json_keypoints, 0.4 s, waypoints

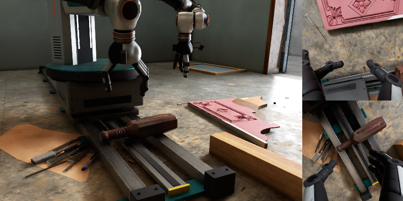R 334 -323 233, -12 24 -96, 90 44 0, 84, tips 0 -53 145, 23 49 147, 0 49 147, -23 49 147. L 345 199 205, 0 0 -100, 52 -86 0, 55, tips 0 45 143, 23 -102 129, 0 -28 131, -23 -102 129. Base. Camera 741 -1034 407, -40 88 -25, 91 41 1
{"right": {"points": [348.6, -351.6, 348.6, 287.5, -345.5, 233.2, 381.0, -299.9, 232.9], "thumb": [0.0, -52.6, 145.5], "index": [23.0, 49.1, 146.5], "middle": [0.0, 49.1, 146.5], "ring": [-23.0, 49.1, 146.5]}, "left": {"points": [344.8, 199.3, 325.2, 364.7, 166.7, 205.4, 325.9, 231.1, 205.0], "thumb": [0.0, 44.8, 143.2], "index": [23.0, -102.3, 129.2], "middle": [0.0, -28.2, 131.5], "ring": [-23.0, -102.3, 129.2]}, "base": [0.0, 0.0, 0.000]}

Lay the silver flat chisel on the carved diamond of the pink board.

{"right": {"points": [334.3, -328.1, 332.5, 280.0, -284.2, 221.1, 387.4, -281.6, 221.6], "thumb": [0.0, -53.3, 145.2], "index": [23.0, 51.9, 146.5], "middle": [0.0, 51.9, 146.5], "ring": [-23.0, 51.9, 146.5]}, "left": {"points": [340.0, 296.0, 296.6, 358.4, 276.7, 176.7, 322.4, 314.5, 176.5], "thumb": [0.0, 27.7, 129.3], "index": [23.0, -102.5, 129.0], "middle": [0.0, -21.6, 130.3], "ring": [-23.0, -102.5, 129.0]}, "base": [-0.2, 0.1, 0.000]}
